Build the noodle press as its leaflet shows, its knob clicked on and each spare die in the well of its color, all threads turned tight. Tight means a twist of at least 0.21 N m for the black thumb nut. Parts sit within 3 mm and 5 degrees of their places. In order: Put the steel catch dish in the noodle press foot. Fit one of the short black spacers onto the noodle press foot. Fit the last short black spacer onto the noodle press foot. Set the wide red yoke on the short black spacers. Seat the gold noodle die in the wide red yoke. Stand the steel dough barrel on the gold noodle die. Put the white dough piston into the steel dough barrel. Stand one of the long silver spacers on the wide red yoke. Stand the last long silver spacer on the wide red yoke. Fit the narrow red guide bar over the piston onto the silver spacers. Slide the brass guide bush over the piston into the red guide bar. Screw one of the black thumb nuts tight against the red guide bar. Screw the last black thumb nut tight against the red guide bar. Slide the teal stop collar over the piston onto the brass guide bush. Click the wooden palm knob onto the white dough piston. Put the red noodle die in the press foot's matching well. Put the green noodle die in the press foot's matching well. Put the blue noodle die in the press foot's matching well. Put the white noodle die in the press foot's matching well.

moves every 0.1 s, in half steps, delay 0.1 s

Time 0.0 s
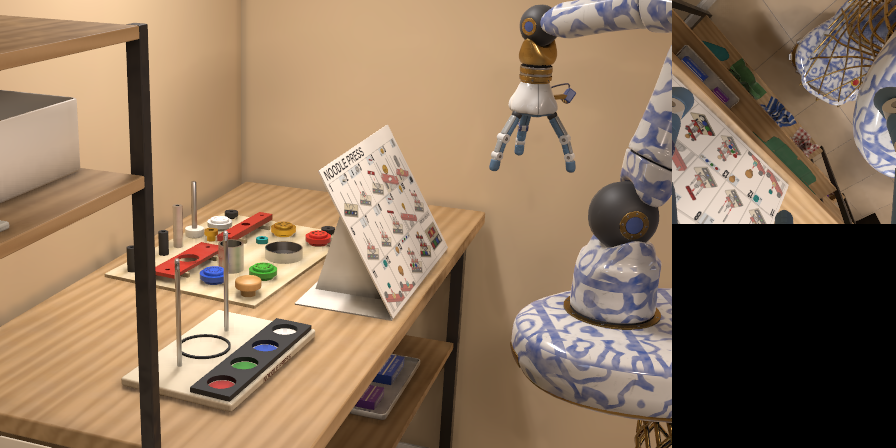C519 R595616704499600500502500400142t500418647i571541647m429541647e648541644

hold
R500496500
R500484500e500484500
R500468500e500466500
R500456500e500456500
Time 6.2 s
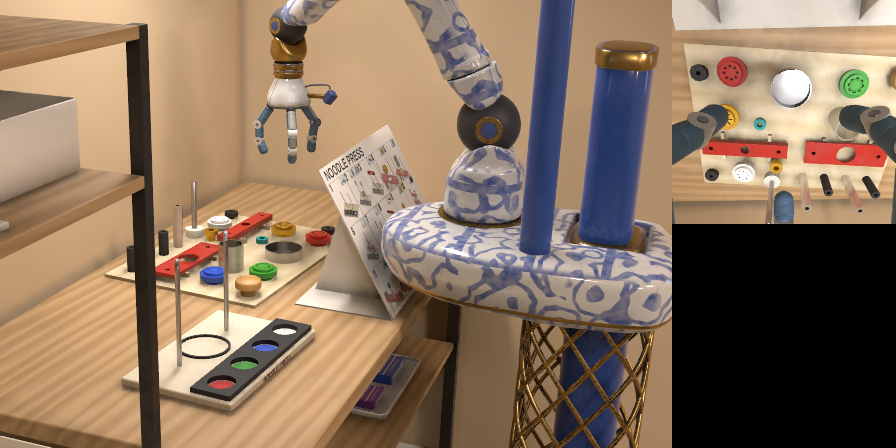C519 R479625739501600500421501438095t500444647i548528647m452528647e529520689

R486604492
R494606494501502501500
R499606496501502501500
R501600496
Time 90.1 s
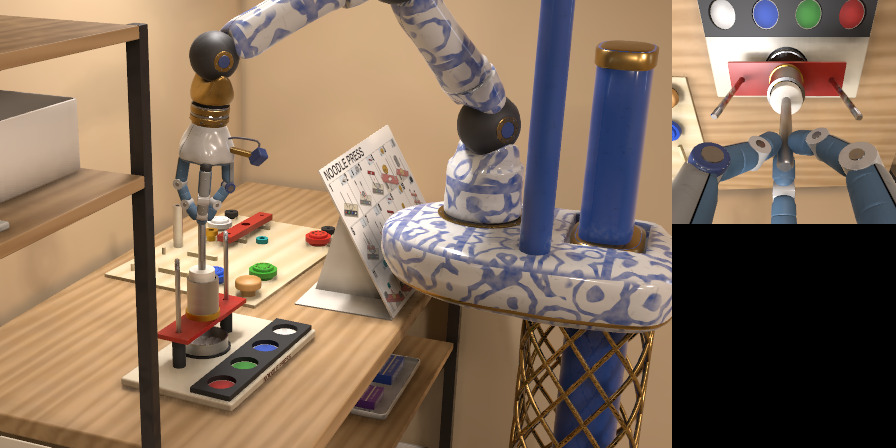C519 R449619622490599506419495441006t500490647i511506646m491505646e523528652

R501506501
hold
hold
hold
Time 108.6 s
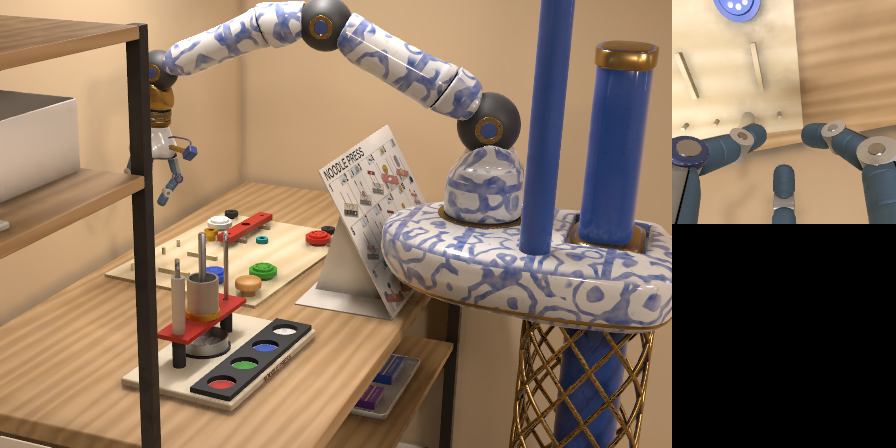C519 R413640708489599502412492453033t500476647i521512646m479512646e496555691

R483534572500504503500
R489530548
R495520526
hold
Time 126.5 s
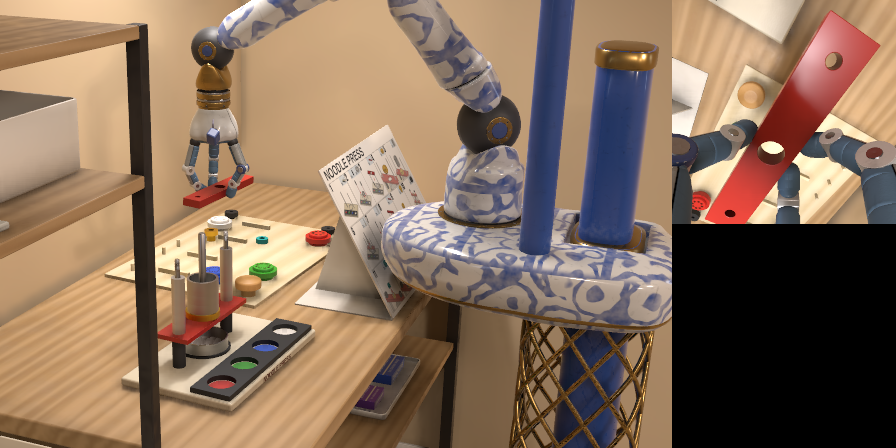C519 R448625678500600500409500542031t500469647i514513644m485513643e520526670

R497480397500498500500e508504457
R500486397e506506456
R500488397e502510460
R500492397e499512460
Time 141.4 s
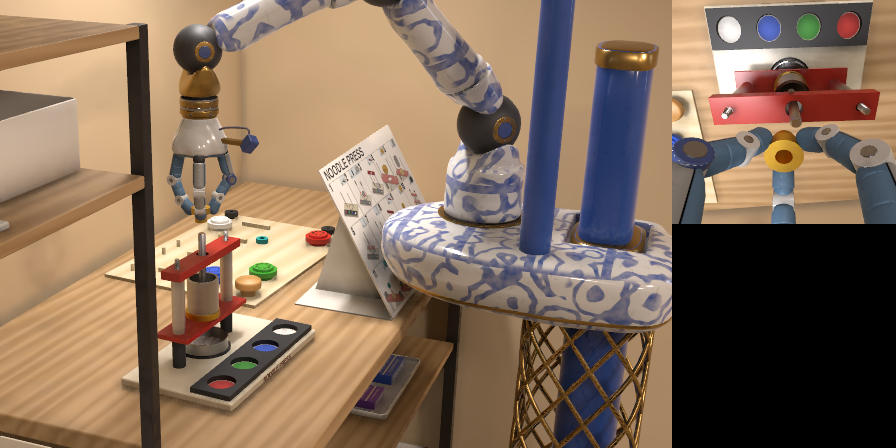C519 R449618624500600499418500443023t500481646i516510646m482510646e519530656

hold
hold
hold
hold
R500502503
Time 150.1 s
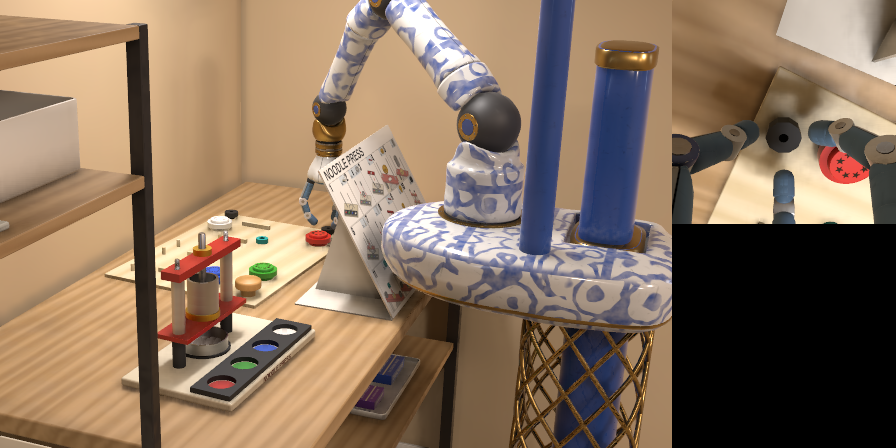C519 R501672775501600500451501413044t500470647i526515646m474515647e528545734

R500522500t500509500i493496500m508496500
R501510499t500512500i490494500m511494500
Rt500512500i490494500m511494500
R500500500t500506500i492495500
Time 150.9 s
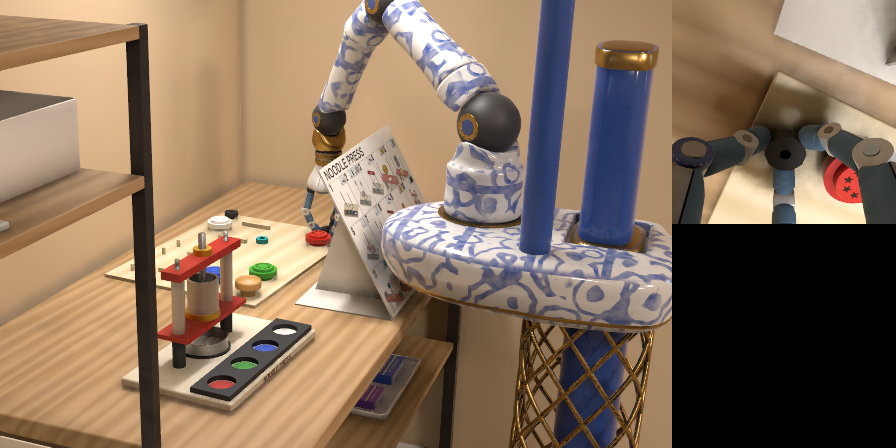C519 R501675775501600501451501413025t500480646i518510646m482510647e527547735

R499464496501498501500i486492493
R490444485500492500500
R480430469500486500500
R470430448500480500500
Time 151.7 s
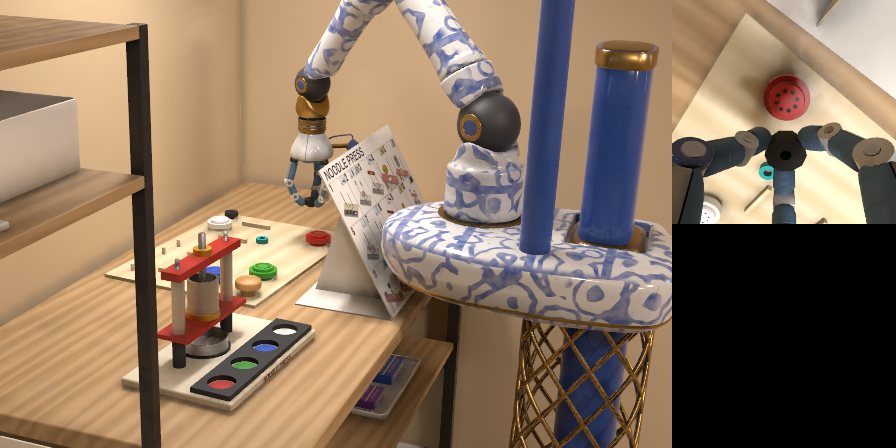C519 R490653757501600502474502403025t500480646i518510646m482510646e530531720

R451466413500464500500
R451468410499466501500
R453470410497466500500
R453470410499466499500e491488458
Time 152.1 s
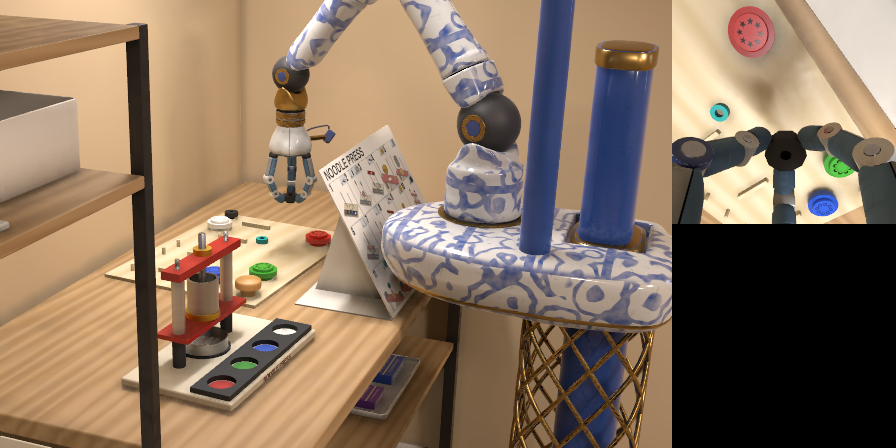C519 R479645738500600502500502400025t500480646i518510646m482510646e530526710

R453470410499466499500e491490458
R456472410500466500500
R458470412500466500500
R462470410497466500500
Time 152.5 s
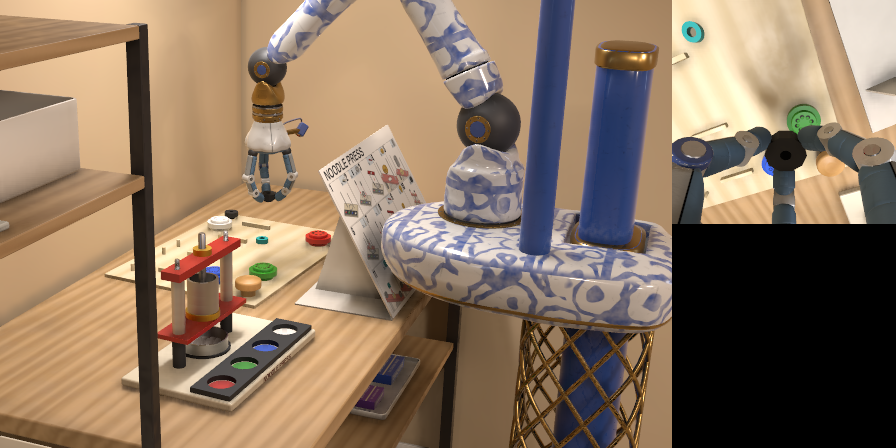C519 R469639718501600502527502404025t500480646i518510646m482510646e528523701

R462470407497464500500
R463470406500466500500
R466470406500466500500
R467470404497466500500
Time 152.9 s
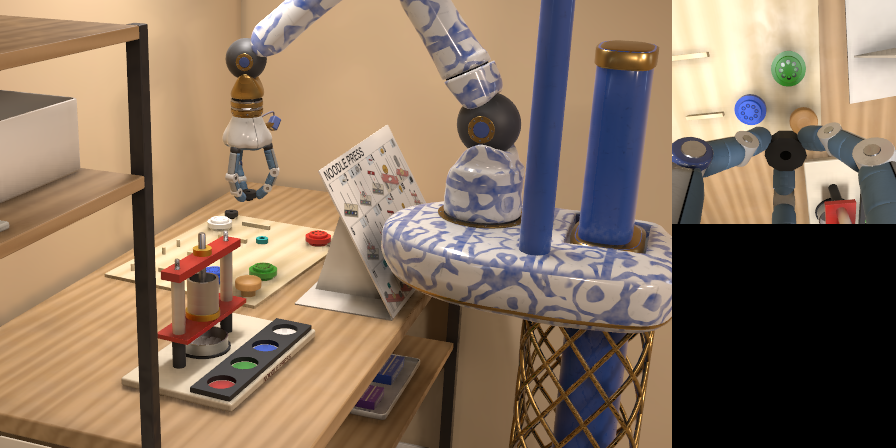C519 R461632697500600502551502414025t500480646i518510646m482510646e527523694

R472472406497466500500
R472474403500466500500
R474474400500464500500t500511495i485493493m516491491
R477476403499464499500
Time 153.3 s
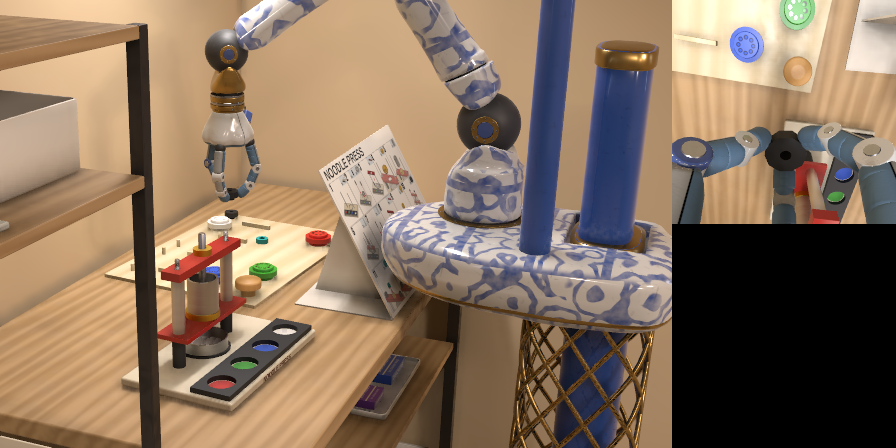C519 R454626675500600502572501431025t500480646i518510646m482510646e524523688

R477478403499466499500
R479480398499466501500
R480482397499464501500
R482484401500464500500
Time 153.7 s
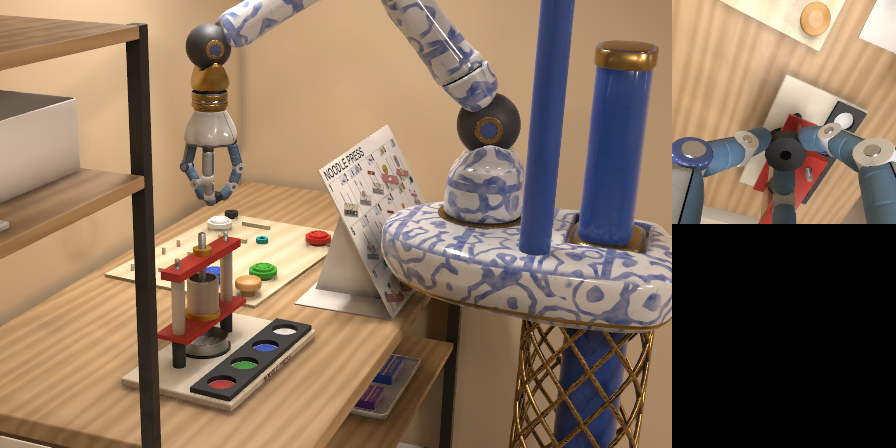C519 R449621653500600502588501453025t500480646i518511646m482510646e519526682

R482484398499466499500
R483488397499466499500
R484492398499464501500
R484496398499464501500
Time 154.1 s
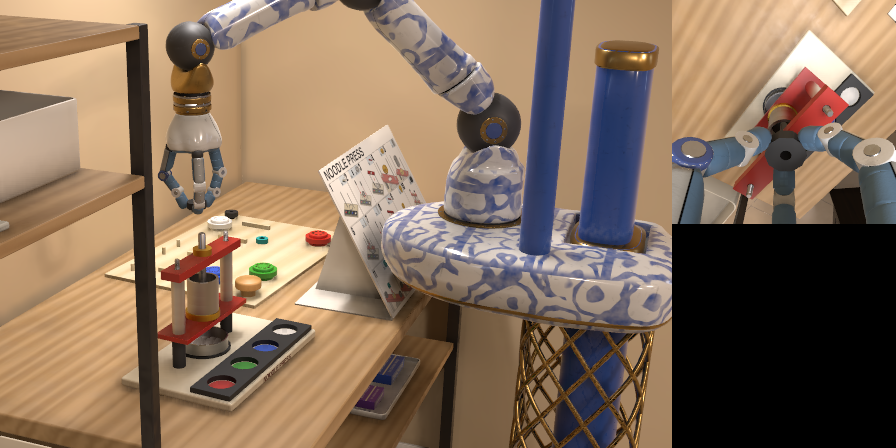C519 R445618630501600502598500478025t500480646i518511646m482510646e511533673

R486504403499466501500
R486516408499468501500
R490528418500472500500
R495534448500482500500
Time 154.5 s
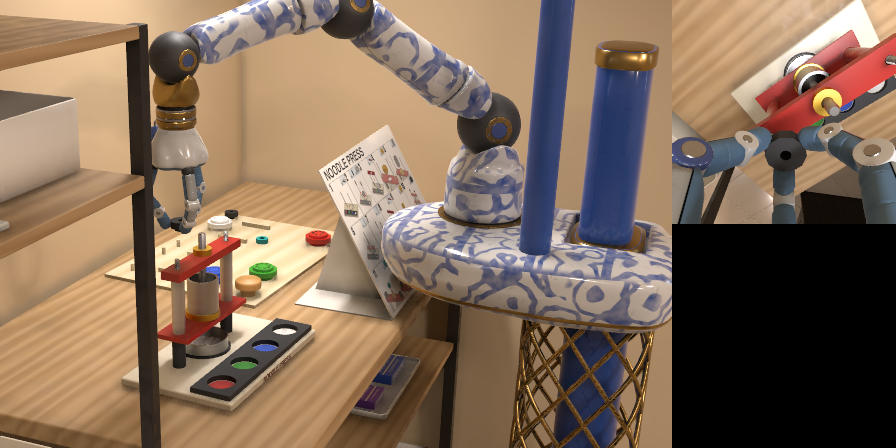C519 R442620609500600502600500504025t500480646i518511646m482510646e504543660

R497532477499492501500
R499516496
hold
R500500500
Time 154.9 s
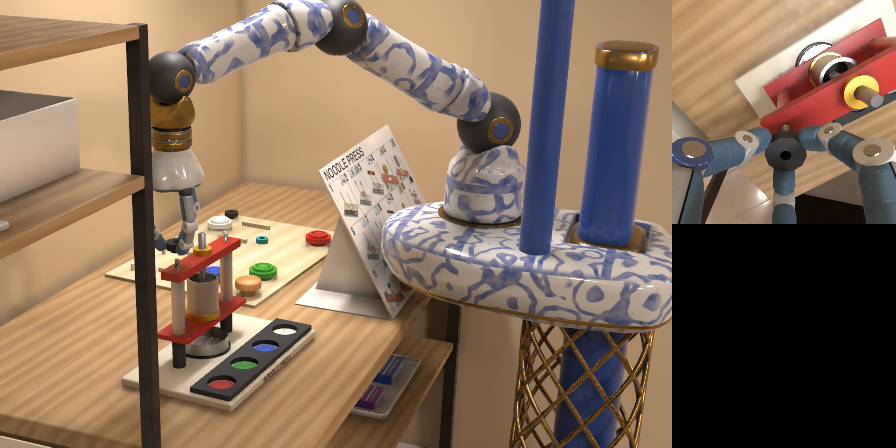C519 R441625604500600502600500510025t500480646i518511646m482510646e502549655

R500500500
hold
R500504500497500500500
R499508499
R499510501
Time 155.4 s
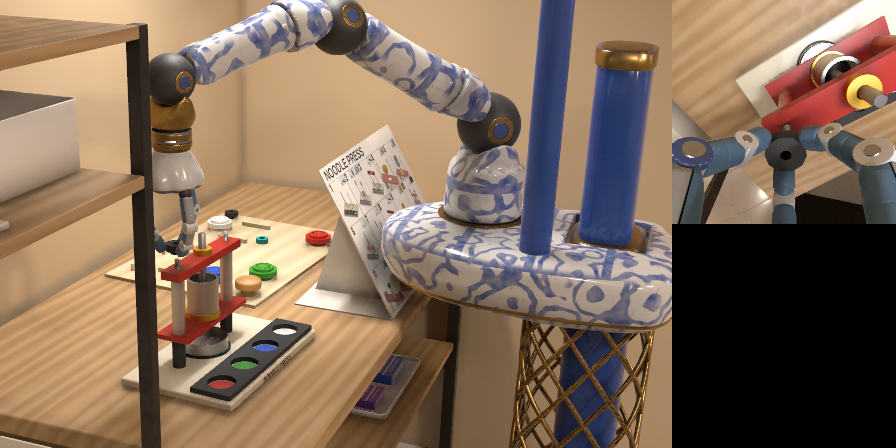C519 R441626604500600501600500510025t500480646i518511646m482510646e502549656

R500510500
R500510500
R500510500
R500510500
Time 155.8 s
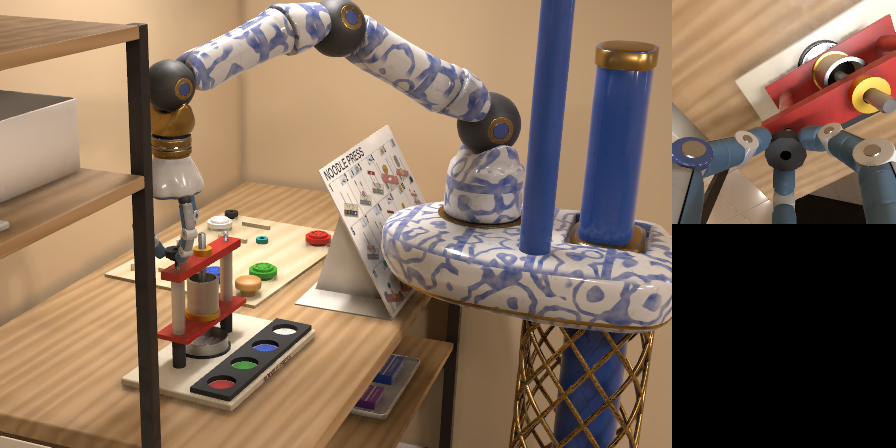C519 R441629604500600500600500510025t500480646i518511646m482510646e501550656

R500500500
hold
R500500500
hold
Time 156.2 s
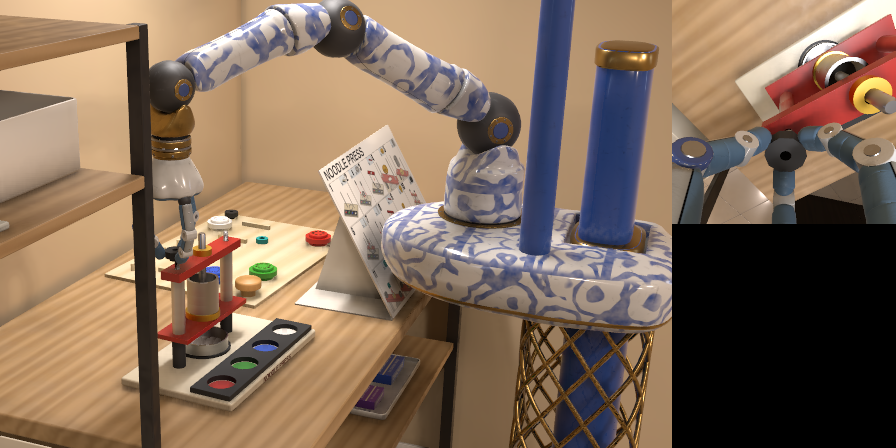C519 R441629604500600500600500510025t500480646i518511646m482510646e501550656

hold
hold
R500490500
R500482500
R501486501
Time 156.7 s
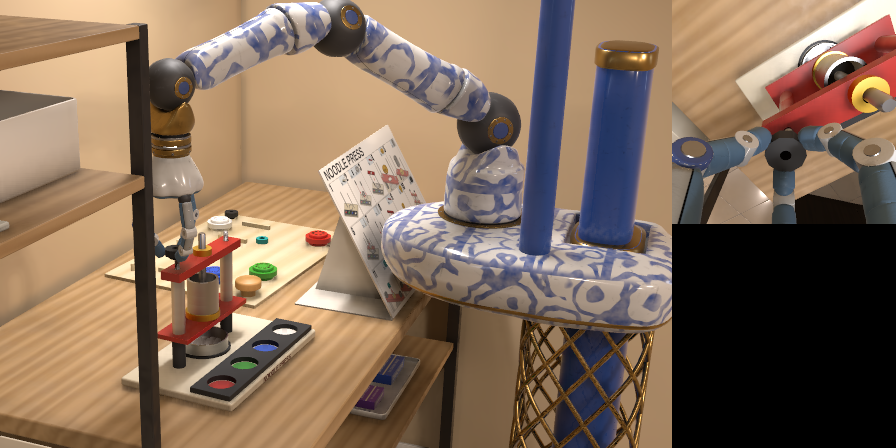C519 R441627604500600500600500510025t500480646i518511646m482510646e501550656

hold
hold
Rm517492491
hold
R500502500
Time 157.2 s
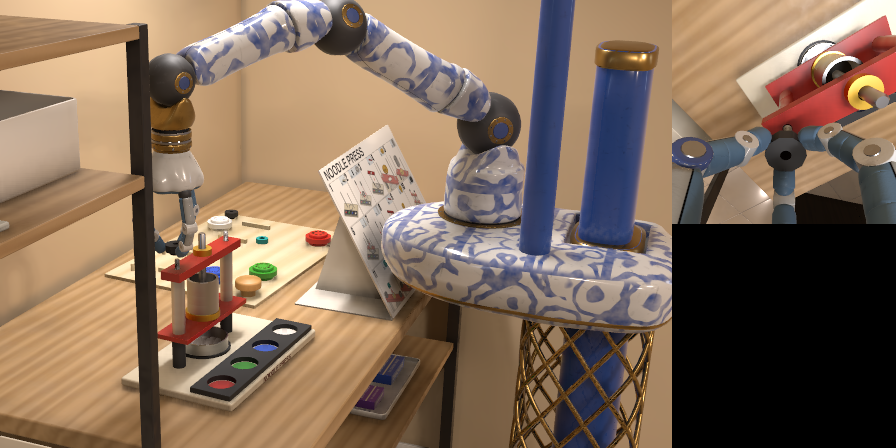C519 R441626604500600500600500510025t500480646i518511646m482511646e502549656

R499506501499500501500
R499510501
R500508500
R500508500
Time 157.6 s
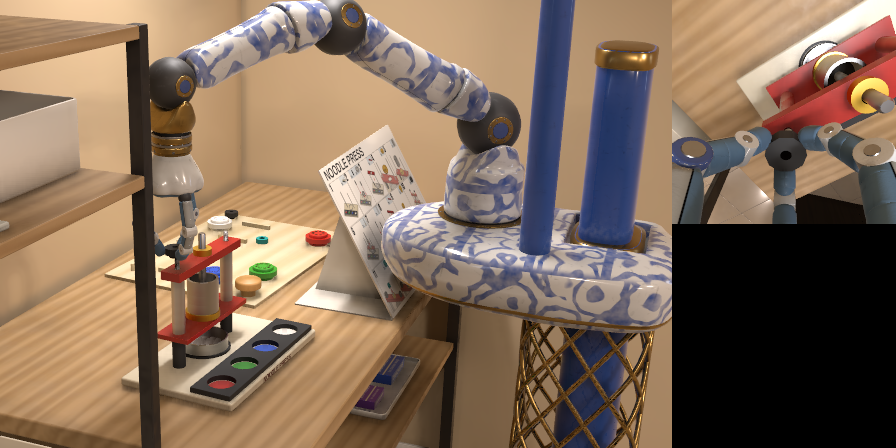C519 R441628604499600500600501510025t500480646i518511646m482511646e502549656

R500510500
R501510501
R500500500
hold
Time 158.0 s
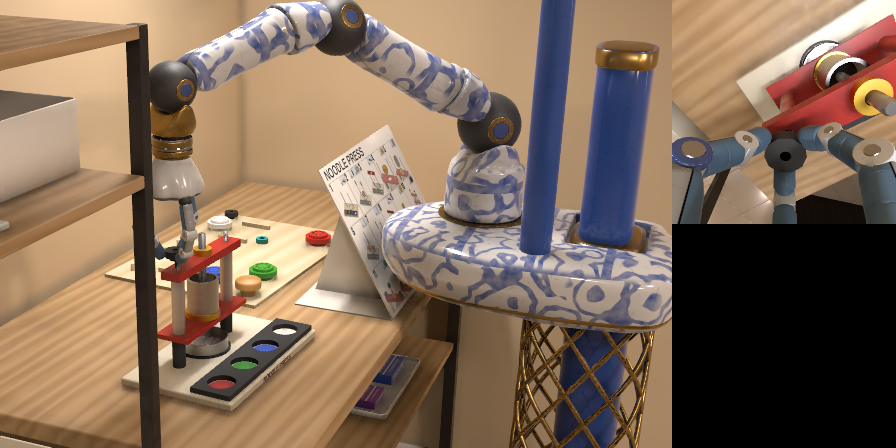C519 R441629604499600500600501510025t500480646i518510646m482511646e501550656

hold
hold
hold
hold
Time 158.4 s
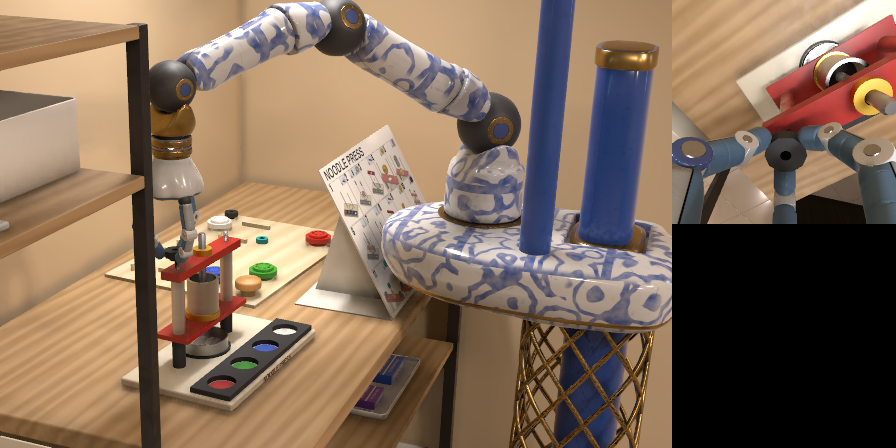C519 R441629604499600500600501510025t500480646i518510646m483511646e501550656

R501498501
R501490501
R500484500
R500486500
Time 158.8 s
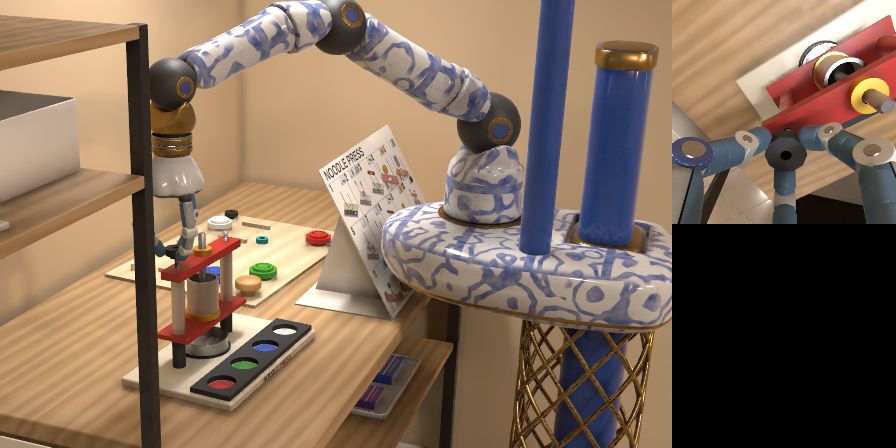C519 R441627604499600500600501510025t500480646i518510646m483511646e502549656

hold
hold
Rt500510496i484493492m516491492
hold
R500504500503500500500
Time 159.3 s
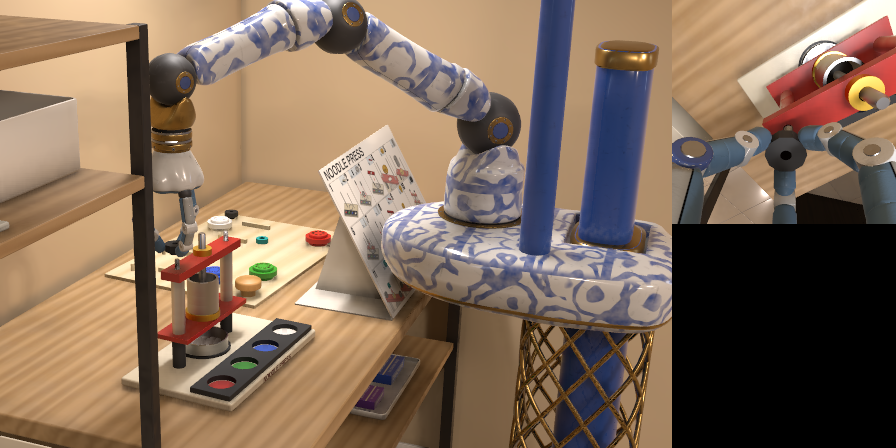C519 R441626604499600500600501510025t500480646i518510646m483511646e502549656

R500508500
R501510499
R501510501
R501508501
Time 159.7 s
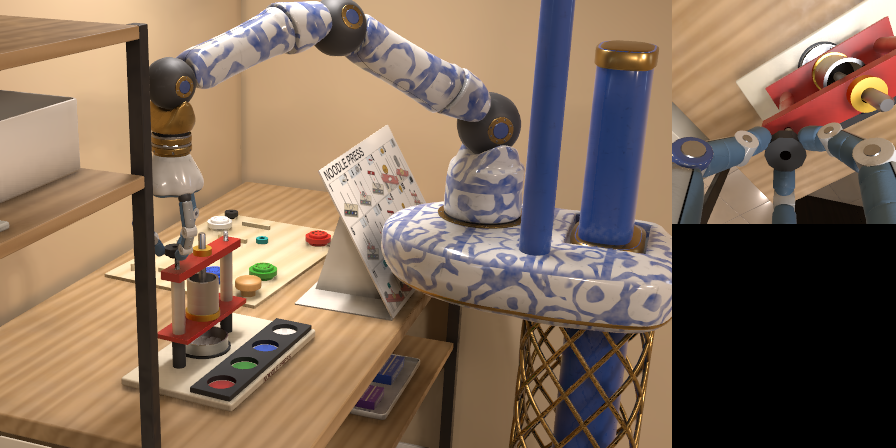C519 R441628604499600501600501510025t500480646i518510646m482510646e502550655

R500508500
R500510500
R500512500
R500500500
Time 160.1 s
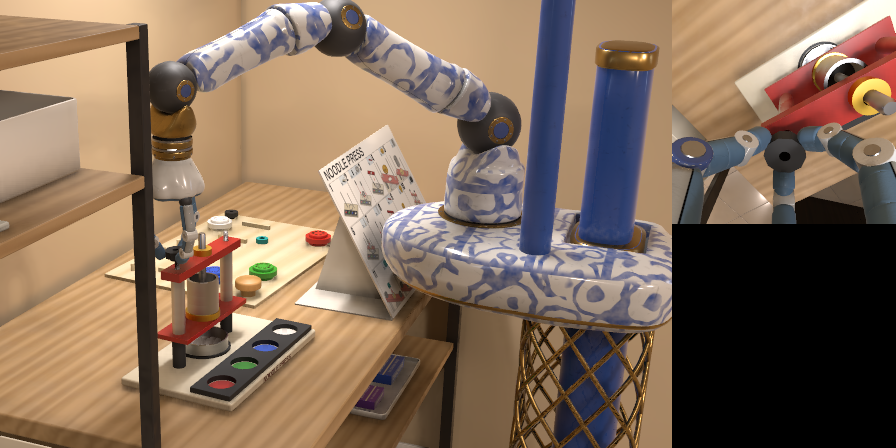C519 R441629604499600501600501510025t500480646i518510645m482510646e501550656

Rt500511495i486494494
hold
R500500500
hold
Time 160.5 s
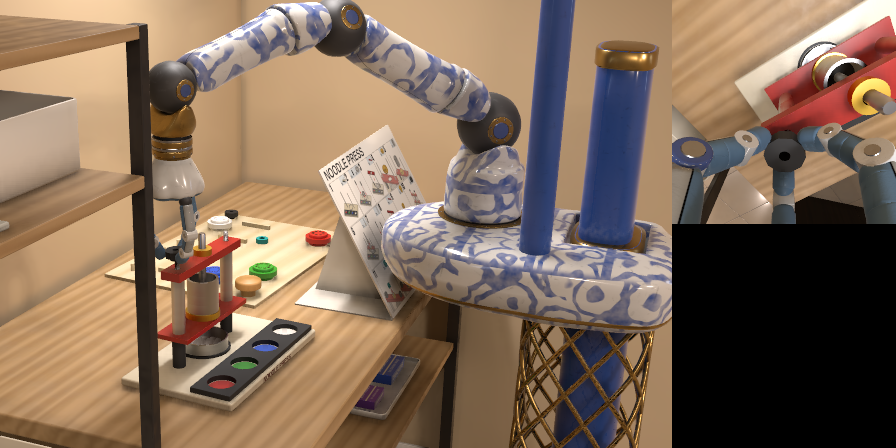C519 R441629604499600501600501510025t500480646i518510645m482510646e501550656

hold
R500498500
R501494501499500501500
R503490503497500503500
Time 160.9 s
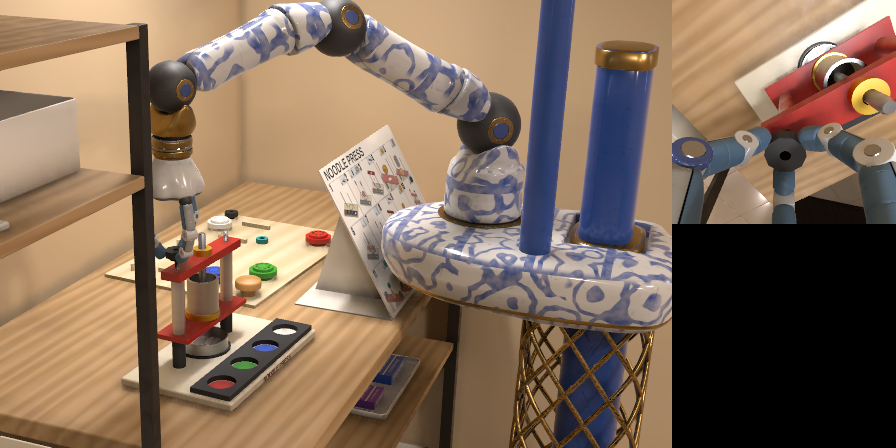C519 R441628604499600501600501510025t500480646i518510646m482510646e502549656

R503490503496500504500
R501494501
hold
hold
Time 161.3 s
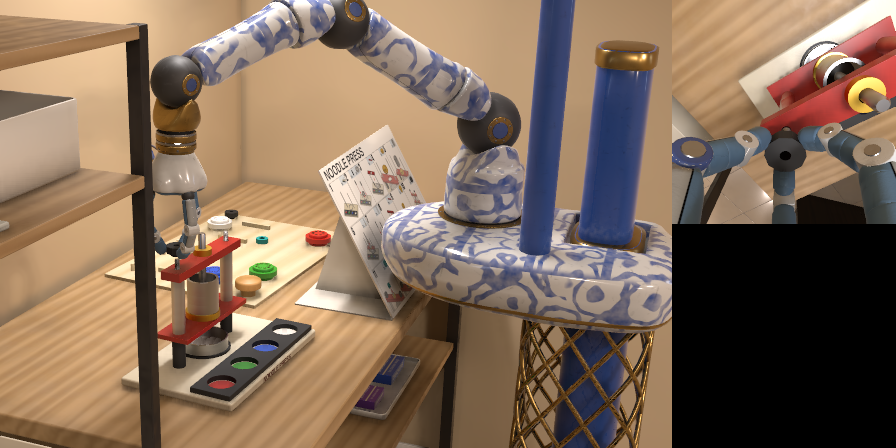C519 R441627604497600499599503510025t500480646i518510646m482510646e503547658

hold
R500504503
R500508503499500499500
R500508500
R500508500
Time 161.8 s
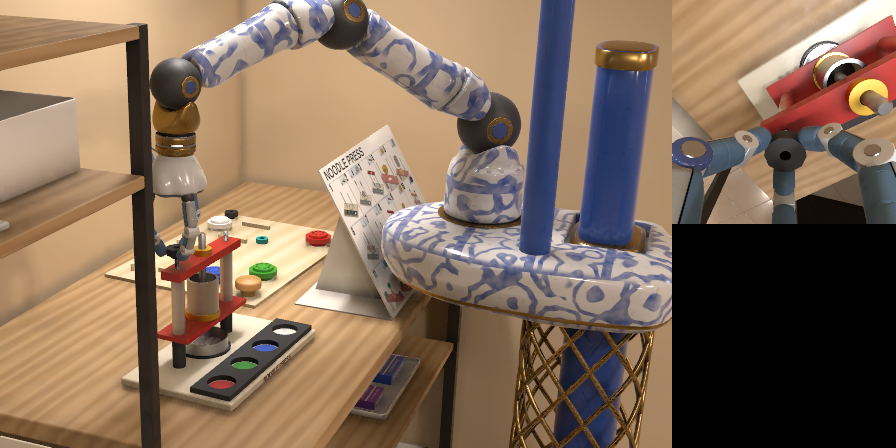C519 R441628605498600498599503510025t500480646i518510646m482510646e502548658

R500510500
R500510500
R500508500
R500508500
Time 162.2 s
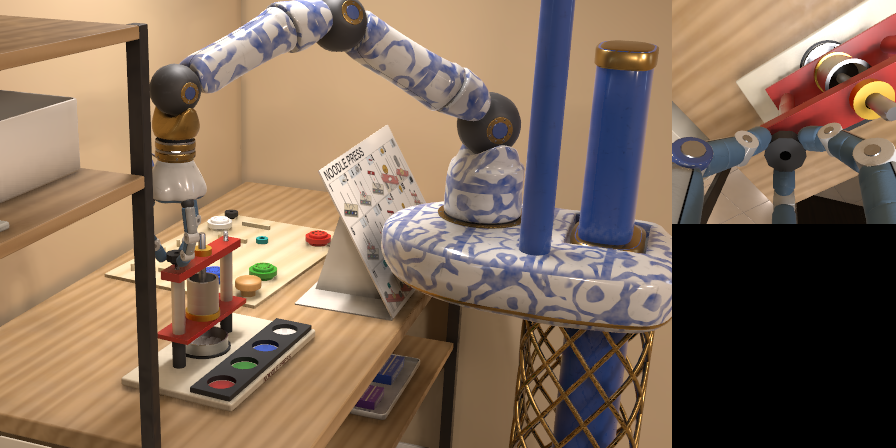C519 R441630604498600498599503510025t500480646i518510646m482510646e502548658

hold
hold
hold
R500500503500542500500
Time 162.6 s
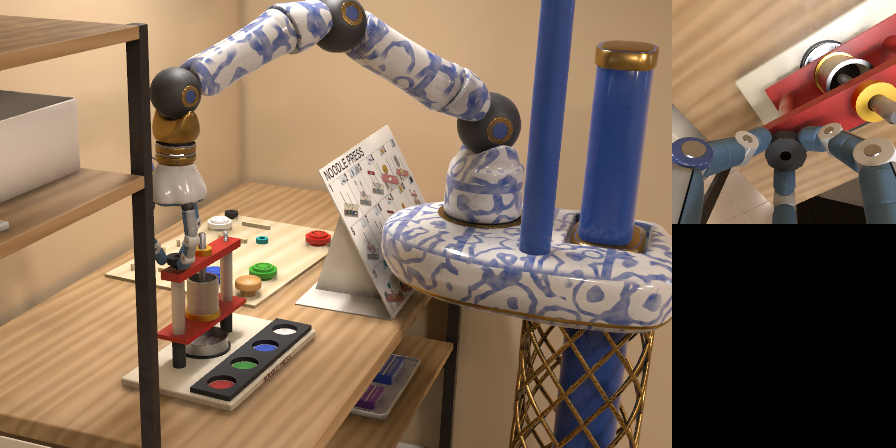C519 R441631604498600498599503510025t500480646i518511646m482511646e502549658

R500500503499586499500
R500500503499600499500t500509496i486495494m515491492
R500500503499600499500m514491492
R501500501499600499500t500508497
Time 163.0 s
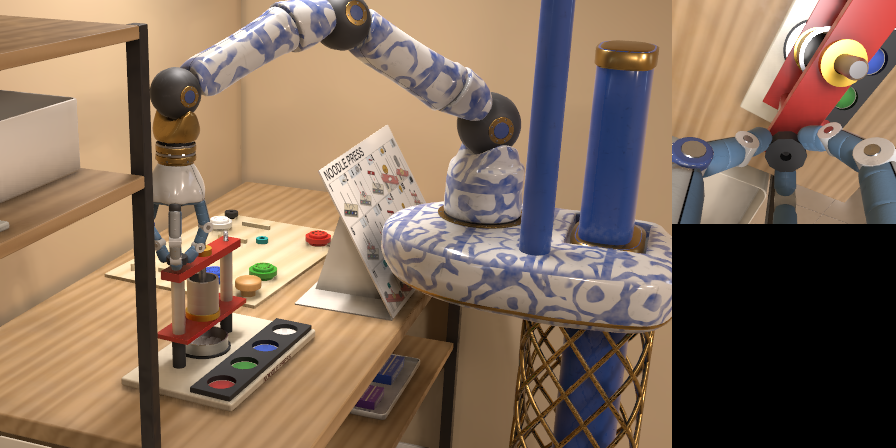C519 R441631605498600499587501451025t500481646i518510646m482511646e503547655

R501500501499602499500i487495494
R501500501499602499500
R501500501499602499500
R501500501499600499500
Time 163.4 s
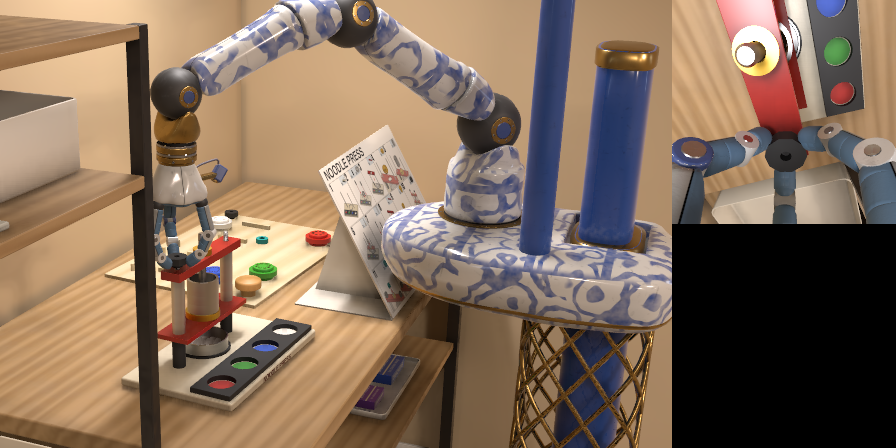C519 R442631605498600499519499402025t500481646i518511646m482511646e506545651

R501500501499602499500
R501500501499602499500
R500500500499600499500
R500500500497600500500
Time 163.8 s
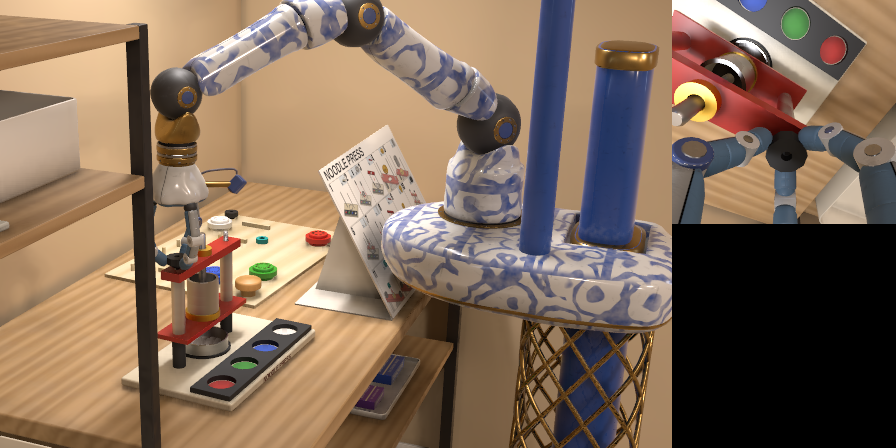C519 R442631605498600499453498412025t500481646i518511646m482512646e508545648

R500500500497600500500i486496494m513490493
R500500500499602499500
R500500500499602499500
R500500500499600499500
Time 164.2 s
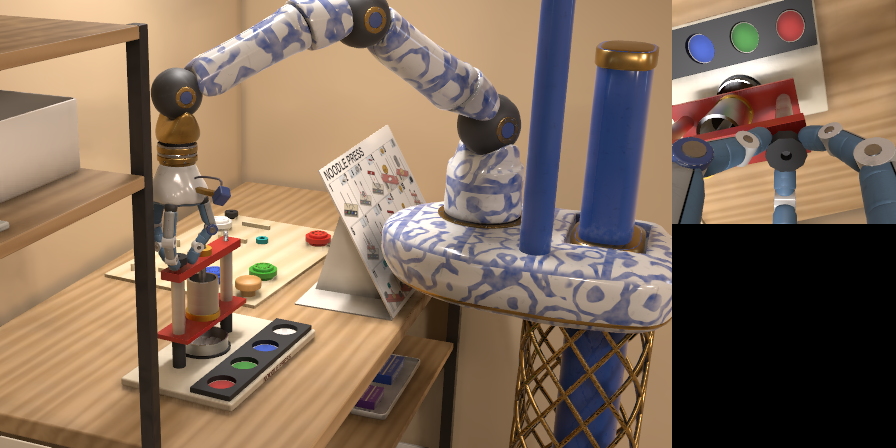C519 R442631605498600499405498470025t500481646i519511646m482511646e510545644

R500500500497600500500
R500500500497600500500
R500500500499600499500
R499500501499602499500
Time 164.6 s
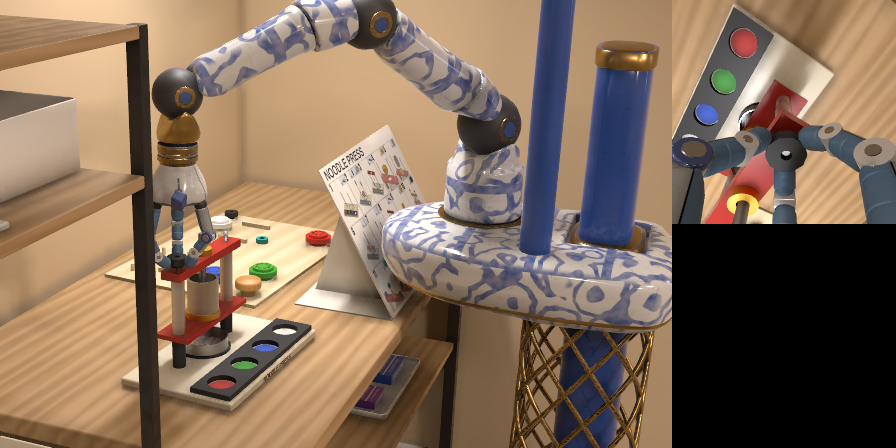C519 R442631604498600498416499554025t500480646i518511646m482511646e513545640

R499500501499600499500
R499500501499602499500
R499500501499602499500
R499500501499600499500
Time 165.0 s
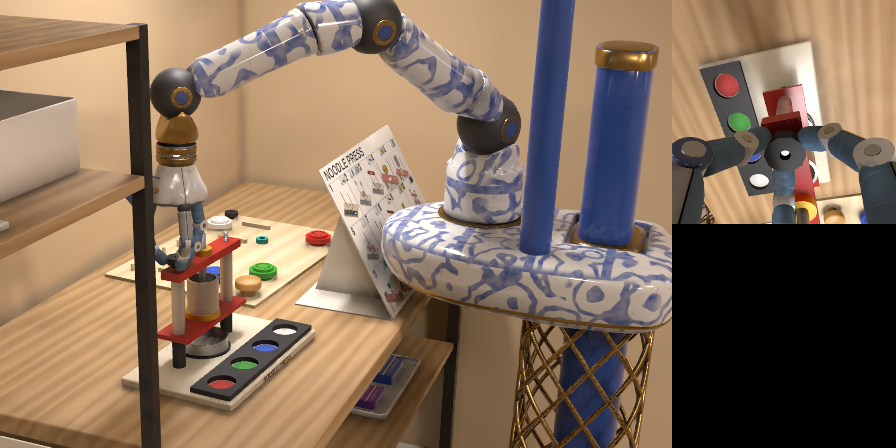C519 R442631604498600498468501595025t500480646i518511646m482510646e514546637

R499500501500602500500t500507497i490498496m510494495
R499500501500602500500t500502499i497499499m504498499
R499500501499594499500t500499500i501500500m500501500e510510479
R499500501499558499500t500499500i501501500m499501500
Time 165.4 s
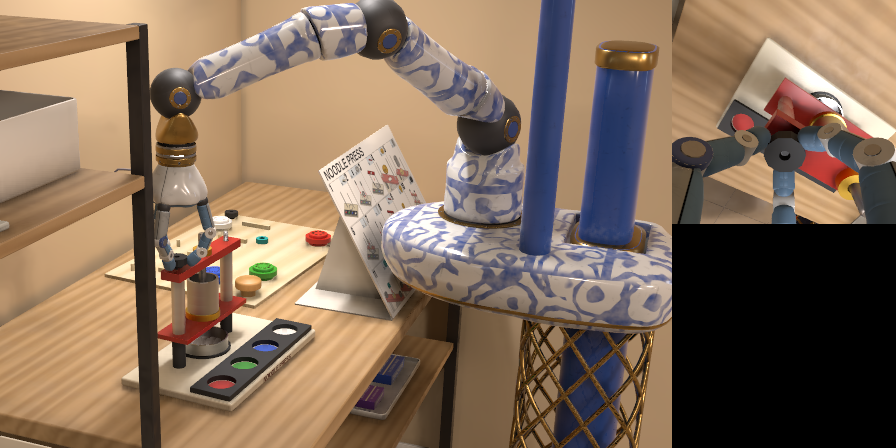C519 R442631604498600498543503590026t500479646i518510646m481511646e516547633

R500500500500520500500t500498500i502502500m499501500
Rt500498500i502502500m498500500
Rt500497500i503502500m497501500
Ri501501500
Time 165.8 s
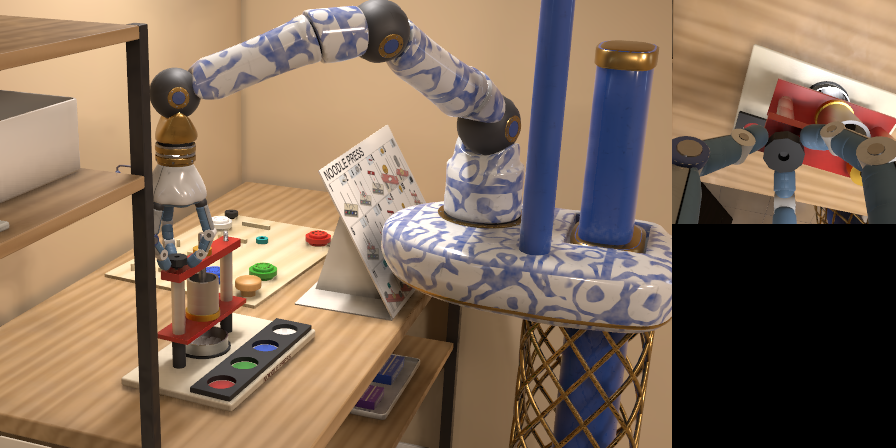C519 R441631604498600498558503582031t500477646i520512646m479512647e517548631

R500500500500488500500t500497500i501501500
R500500500501452501500i501501500
R500500500500416503500
R501498501500400503500t500499500i501501501
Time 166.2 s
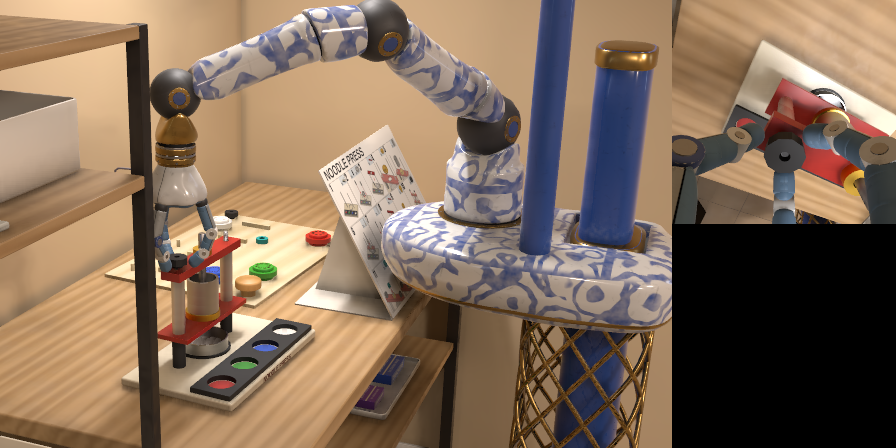C519 R441632604497600498536502593036t500474646i522513646m477513647e517548632

R501498501501398501500
R500498500501398501500i501500501
R499500501501400501500
R500500500501398501500
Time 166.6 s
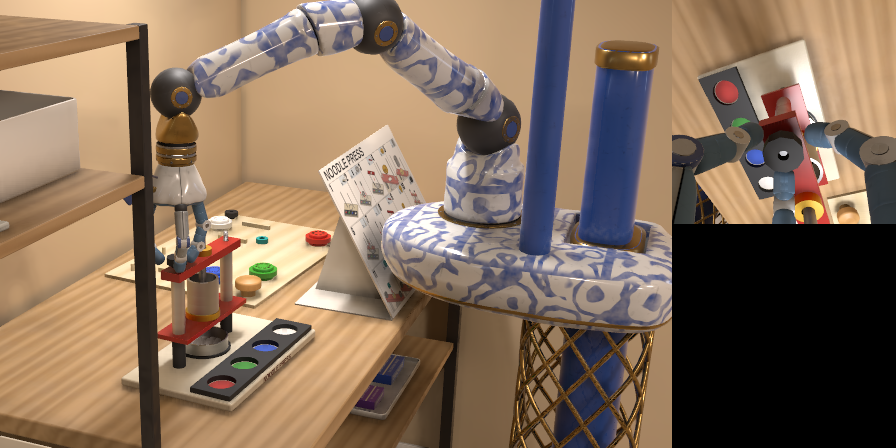C519 R442631604498600498460501592037t500473646i523514647m477513647e515546636

R500500500500398500500
R500500500500398500500
R501498501501400501500
R501498501500398503500
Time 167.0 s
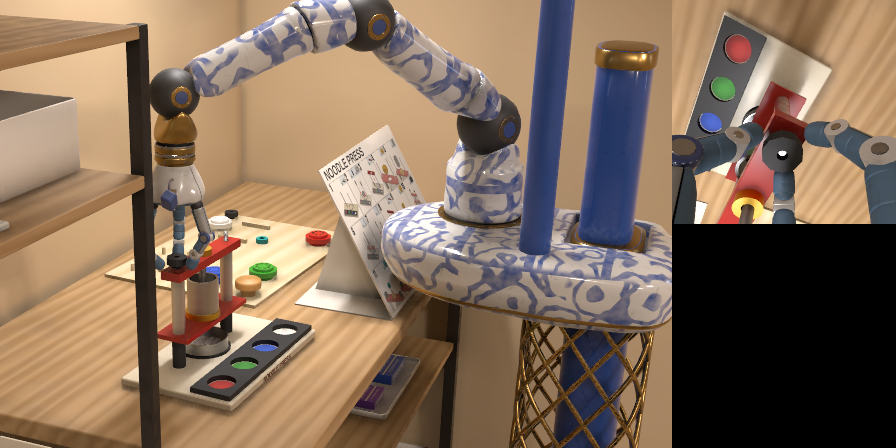C519 R441632604499600497407500537038t500473646i523513647m477513647e512545640

R500500500500400503500
R500500500501400501500
R500498500501398501500
R500498500501398501500
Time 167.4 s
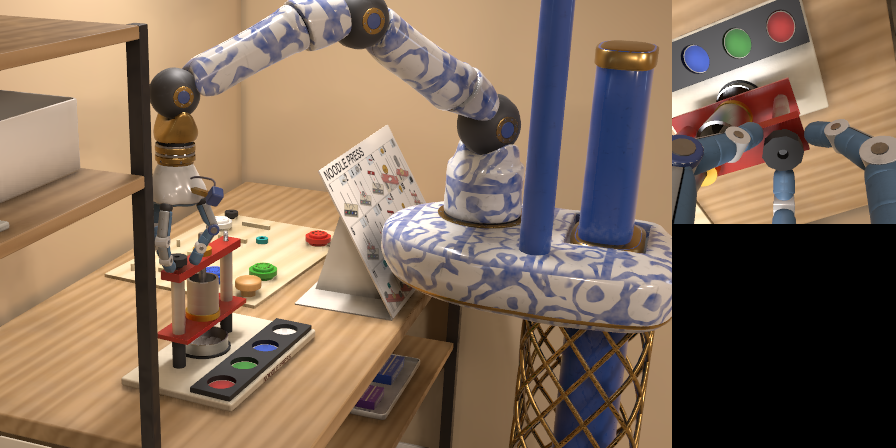C519 R442631604499600497408498461038t500473646i523513647m477513647e510545644

R501500501501400501500
R500500500501398501500
R500500500501398501500e492504509
R500500500501398501500
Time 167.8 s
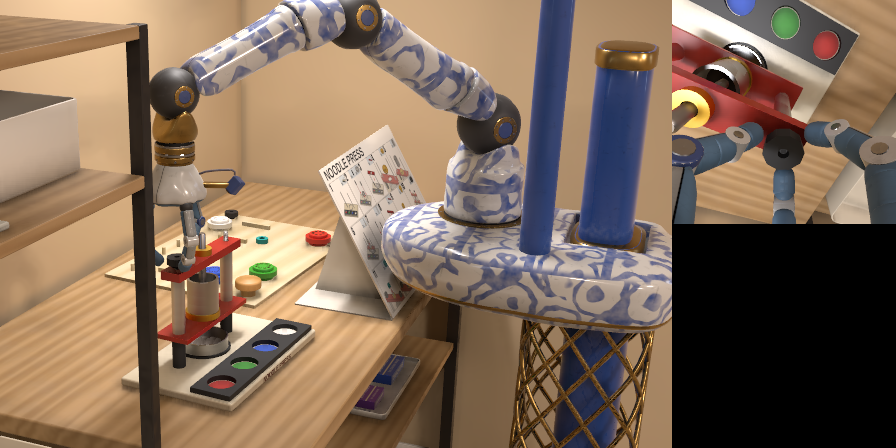C519 R441631604499600498471498404038t500473646i523513647m477513647e507546649

R501498499501398501500
R501498501501400501500
R501500501501398501500
R500500500501400501500
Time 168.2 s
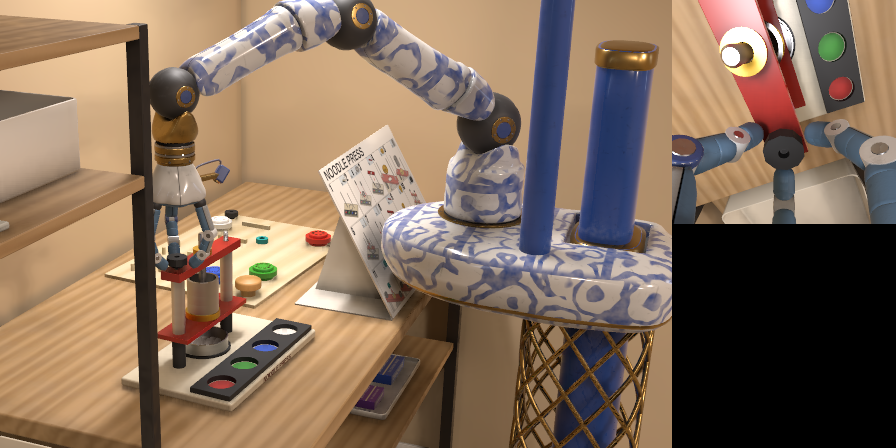C519 R442631604499600499537499407038t500473646i523513647m477513647e505547651

R500498500501398501500
R500498500500398503500
R501500501500400503500
R501500501501400501500
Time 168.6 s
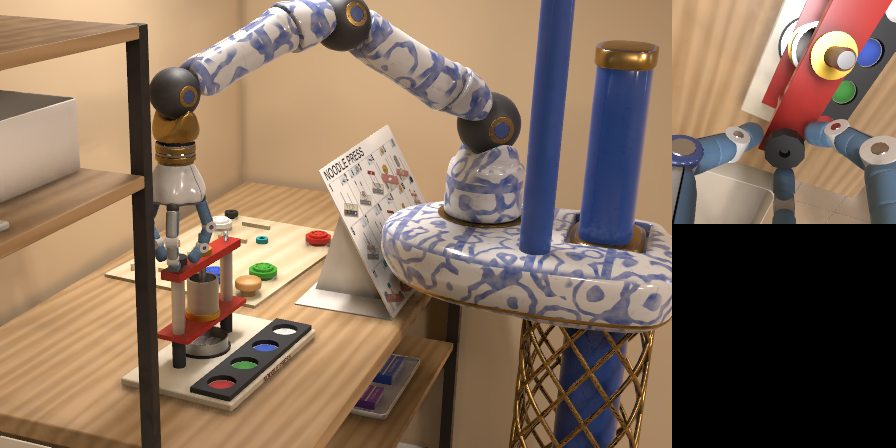C519 R442631604498600499592501461038t500473646i523513647m477513647e503548655

R500500500501400501500
R500500500501400501500
R501500499501408501500
R500500500500444500500
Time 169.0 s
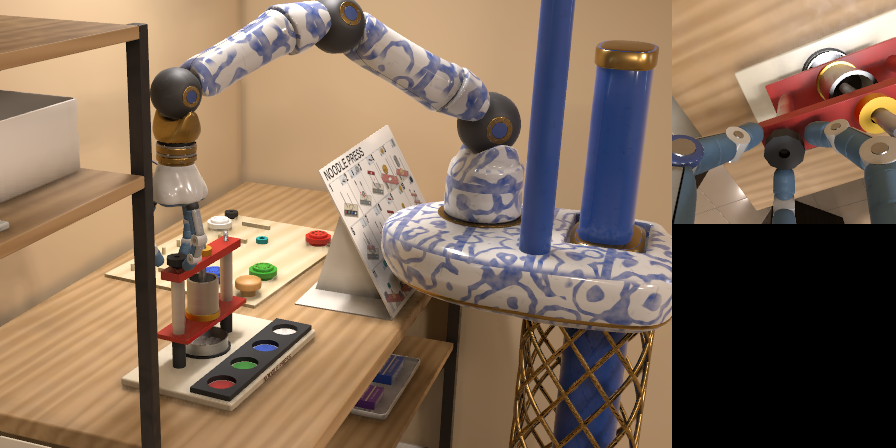C519 R442631604498600499591502542038t500473646i523513647m477513647e501550659

hold
R501498501
hold
Rt500503500i496498500m503498500
